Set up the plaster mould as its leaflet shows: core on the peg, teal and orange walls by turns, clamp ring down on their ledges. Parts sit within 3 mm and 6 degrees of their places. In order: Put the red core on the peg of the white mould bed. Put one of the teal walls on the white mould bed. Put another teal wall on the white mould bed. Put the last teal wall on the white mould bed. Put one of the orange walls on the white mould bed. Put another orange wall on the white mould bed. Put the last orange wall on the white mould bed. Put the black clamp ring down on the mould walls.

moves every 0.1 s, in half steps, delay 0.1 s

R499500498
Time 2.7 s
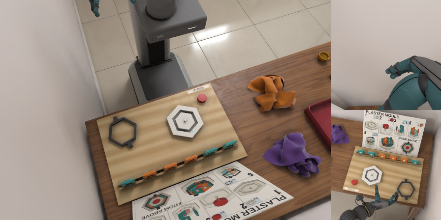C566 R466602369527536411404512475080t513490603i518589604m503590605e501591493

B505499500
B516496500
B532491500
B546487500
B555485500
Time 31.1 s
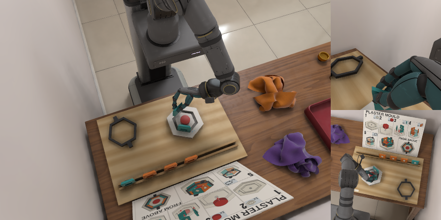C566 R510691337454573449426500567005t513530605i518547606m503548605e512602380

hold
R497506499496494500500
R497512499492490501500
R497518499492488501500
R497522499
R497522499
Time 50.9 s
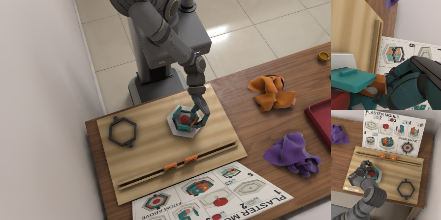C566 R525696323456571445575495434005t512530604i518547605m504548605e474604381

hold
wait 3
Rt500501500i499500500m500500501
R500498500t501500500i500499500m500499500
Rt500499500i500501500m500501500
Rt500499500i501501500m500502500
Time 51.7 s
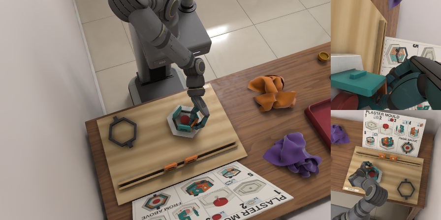C566 R525699323456571445575495434006t512529605i518548605m504549606e474607379

Rt500498500i500502500m500503500
R499498498t500497500i500503500m500503500
R499486498t500494500i500507500m500506500
R499470498i500507500
R499442496500502500500e506456543
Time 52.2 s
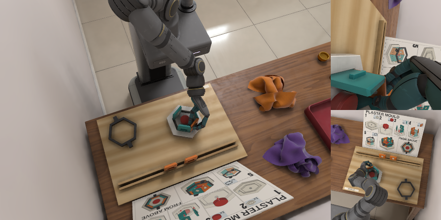C566 R525699323456571445575495434014t512525605i518551605m504553605e474606379

R498422490500504500500t501499500e512442560
R497420469499514503500i499501500e522450547
R494434445498524505500e531472520
R491458414497538510500e537508473
R488478389495546510500e543540439
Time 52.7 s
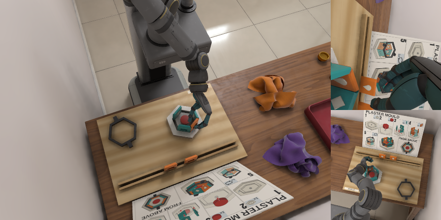C566 R524686319452570448571496430021t513522605i518556605m504556605e477597387

R485494377496554512500e548562418
R484506375499554513500e555576415
R485526392499548513500e555584419
R487548415500538511500
R490576446498524507500
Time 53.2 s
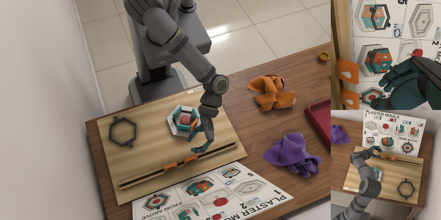C566 R521684297432566466544499410021t513522605i517556605m504556605e486608374

R495592470
R498586488
R499566496
R500538500
R498520501500500500500
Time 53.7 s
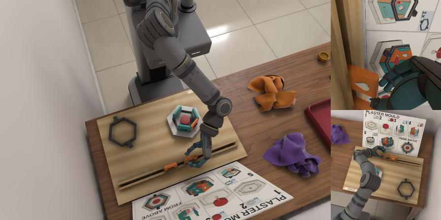C566 R520700290427563474534500406021t513522605i517556605m504556605e493622365

hold
hold
hold
hold
R500498500t500509500i501493500m500492500
hold
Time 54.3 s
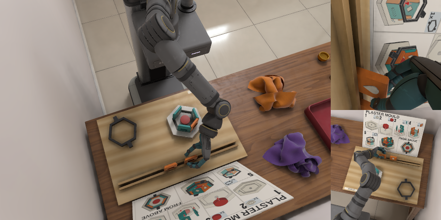C566 R520701290427563474534500406021t513522605i517556605m504556605e493623364

Ri500493500
Ri499495500
Rt500502499m499498499
Rt500504499i500497500m499497499
Rt500505498i500495498m499496498
